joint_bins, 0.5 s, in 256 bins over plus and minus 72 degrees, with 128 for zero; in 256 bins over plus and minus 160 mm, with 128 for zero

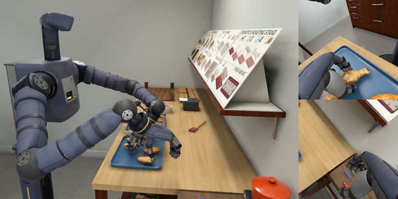R joints 36 51 -13 101 65 -76 -5, 584 -335 1068, 13 6 -99, 90 42 14, 54, tips 15 12 125, 21 81 126, 5 81 126, -13 81 121, -27 84 109. L joints 71 17 -85 78 113 -76 -52, 432 -26 938, -29 12 -95, 38 93 0, 32, tips 15 -22 124, 24 -69 125, 6 -70 126, -10 -40 63, -21 -39 57. Torso joints 751. Base. Camera 607 -1060 1471, -9 96 -28, 99 10 1

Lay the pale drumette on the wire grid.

128 128 128 128 128 128 128 141 128 128 128 128 128 128 128 128 128 128 128 128 128 128 128 138 140 131 141 125 147 168 47 128 128 128 128 128 128 128 128 128 128 127 125 127 127 126 128 128 128 128
